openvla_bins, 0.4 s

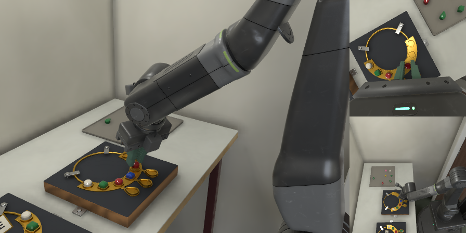R -94 100 790, -28 71 65, 78 -23 59, 16. Base. Camera 1286, 5 -91 -42

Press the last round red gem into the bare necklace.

127 132 130 128 130 129 0 128 128 128
